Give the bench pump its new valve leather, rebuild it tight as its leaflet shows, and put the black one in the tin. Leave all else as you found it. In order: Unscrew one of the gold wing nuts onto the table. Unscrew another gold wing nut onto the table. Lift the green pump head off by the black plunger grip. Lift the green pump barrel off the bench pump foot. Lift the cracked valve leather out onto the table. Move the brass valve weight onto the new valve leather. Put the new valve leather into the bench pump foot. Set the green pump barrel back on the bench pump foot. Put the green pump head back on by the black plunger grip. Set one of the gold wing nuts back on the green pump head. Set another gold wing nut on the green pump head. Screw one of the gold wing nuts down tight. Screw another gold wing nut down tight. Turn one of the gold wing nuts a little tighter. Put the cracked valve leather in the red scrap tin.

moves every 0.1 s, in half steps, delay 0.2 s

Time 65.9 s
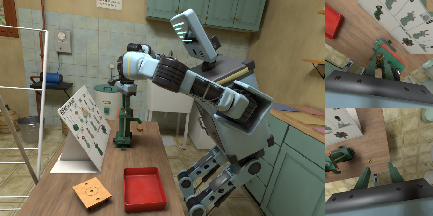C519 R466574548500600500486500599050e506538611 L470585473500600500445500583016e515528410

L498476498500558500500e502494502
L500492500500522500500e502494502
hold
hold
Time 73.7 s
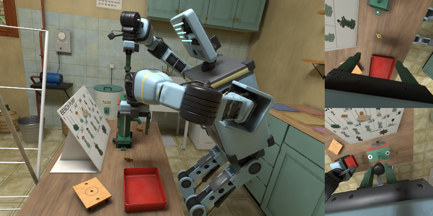C519 R468540485500600500486500599030e500513549 L486596434500600500599500514100e535540374

R495496532
R488496565
R482494592
R481494600
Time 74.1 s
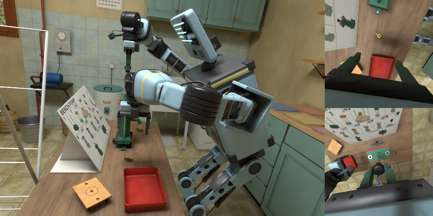C519 R467540489500600500486500599030e499513552 L486596433500600500599500514100e535540374

R481500602e501508585
R481508600e506510584
R481520596e506520582
R483536588e505530578
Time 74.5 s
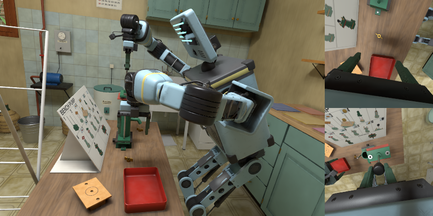C519 R463540511500600500486500599030e498515570 L486596434500600500599500514100e535540374

R485556571e504536569
R490570553e503540559
R495580534e501540547
R497588520
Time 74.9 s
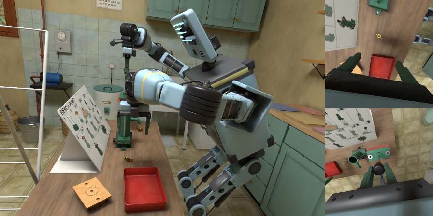C519 R459551528500600500486500599030e499521587 L486596434500600500599500514100e535539374

R499588508
R500590502
R500588498
R500588498e496540514
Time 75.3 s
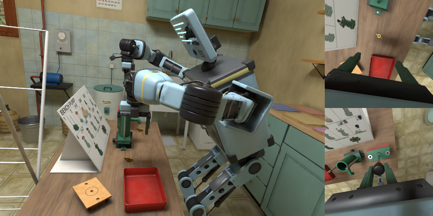C519 R459571532500600500486500599030e499531595 L486596434500600500599500514100e535540374

R502576500e497528508
R502556500
R500534500
R500520500
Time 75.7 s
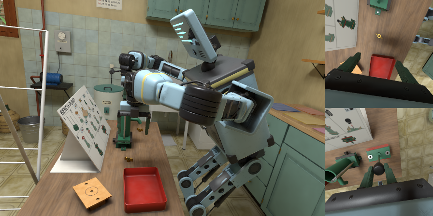C519 R459589532500600500486500599030e497540598 L486596434500600500599500514100e535540374

R500514500
R502514500
hold
R500508500500500500520
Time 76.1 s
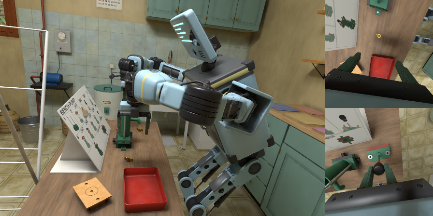C519 R459595532500600500486500599030e497543598 L486596434500600500599500514100e535540374

hold
hold
hold
R502494500
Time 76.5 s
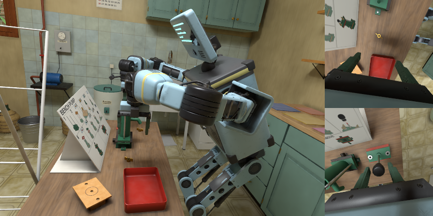C519 R459596532500600500486500599050e497543598 L486596434500600500599500514100e535540374

R502468500
R501440496500504500530
R506434473500530500500
R512446445500560500500e490456456
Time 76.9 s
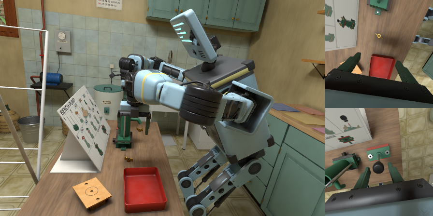C519 R459591532500600500486500599050e497542598 L486596434500600500599500514100e535540374

R516468423500582500500e487454441
R519486416500594500500e486460433
R519496412500600500500
R520496410500602500500
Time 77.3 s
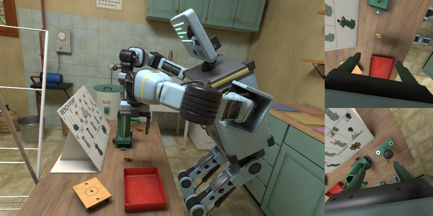C519 R461582522500600500524500597080e495534590 L486596434500600500599500514100e535540374

R521498404498604500500
R521502402498602500500e495476414
R518510408500580500500
R514514419500550500500
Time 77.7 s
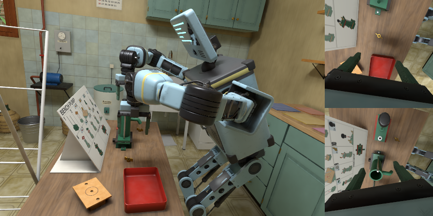C519 R466581499500600500589500546080e493529573 L486596434500600500599500514100e535540374

R510514449498524500500
R503506480 L500500500
R500500498500502502500
hold
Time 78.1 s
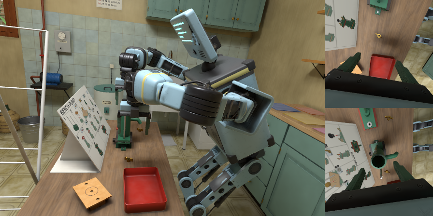C519 R468584485501600500599499515080e492527558 L486596434500600500599500514100e535540374

R500500500
hold
hold
hold
hold
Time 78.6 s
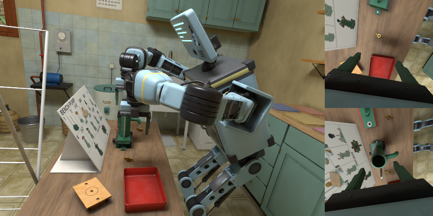C519 R468583485500600500599500514080e492527558 L486596434500600500599500514100e535540374

R498500500
hold
hold
R502522500
R502544500
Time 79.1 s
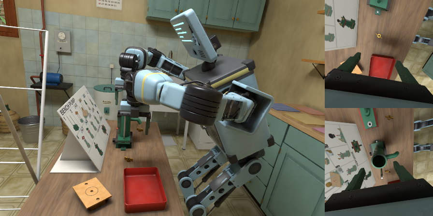C519 R468583485500600500599500514080e492527558 L486596434500600500599500514100e535540374

R500552500
R498548500
R500542500
R500536500
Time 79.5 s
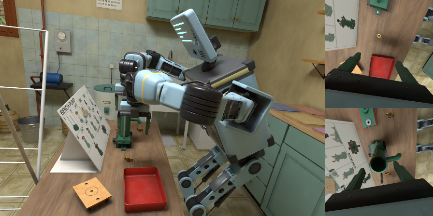C519 R468592485500600500599500514080e491530558 L486596434500600500599500514100e535540374

R500522500
hold
hold
R500500500498500500460
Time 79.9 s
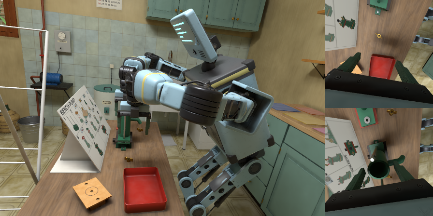C519 R468598485500600500599500514080e490534558 L486596434500600500599500514100e535540374

R500500500498500500460
R500500500500500500460
R500500500500500500460
R500494500500500500490
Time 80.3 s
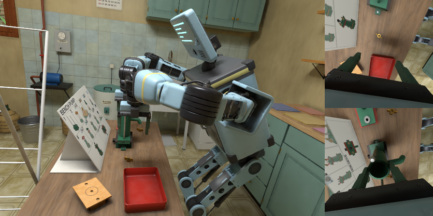C519 R468598485500600500599500514058e490534559 L486596434500600500599500514100e535540374

R500472500500500500490
R502444500500500500490
R500420498e514456498
R502406498
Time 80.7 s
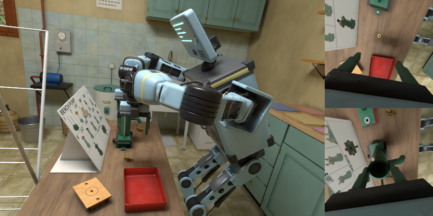C519 R468596485500600500599500514058e490534558 L486596434500600500599500514100e535540374

R502404500
R500408500
R500414500
R502416498500500500500
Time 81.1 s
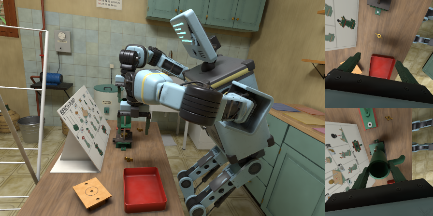C519 R468578485500600500599500514058e493525558 L486596434500600500599500514100e535540374

R502422498
R500432500
R500456502
hold
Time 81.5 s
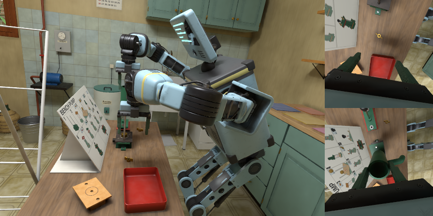C519 R468563485500600500599500514058e496519556 L486596434500600500599500514100e535540374

hold
hold
hold
hold
